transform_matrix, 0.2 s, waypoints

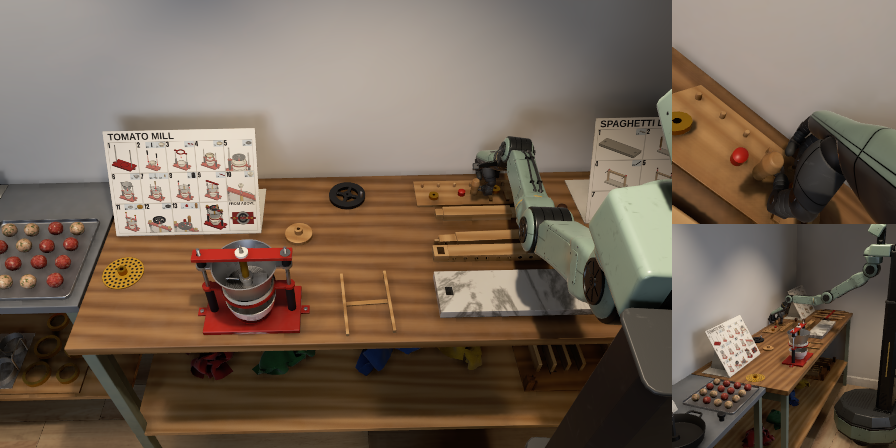R 869 39 820, 0 0 -100, 99 14 0, 19, tips 22 30 129, 23 83 130, 8 52 90, -13 48 80. Base. Camera -423 375 1948, 70 7 -72, 8 -100 -2
matrix: -0.142 0.990 -0.001 0.869 0.990 0.142 0.003 0.039 0.003 0.000 -1.000 0.820; gripper: 0.019; thumb: 0.022 0.030 0.129; index: 0.023 0.083 0.130; middle: 0.008 0.052 0.090; ring: -0.013 0.048 0.080
base: 0.000 0.000 0.000

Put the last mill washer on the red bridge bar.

matrix: -0.142 0.990 0.001 0.869 0.990 0.142 0.003 0.039 0.003 0.002 -1.000 0.808; index: 0.023 0.083 0.131; ring: -0.013 0.049 0.079
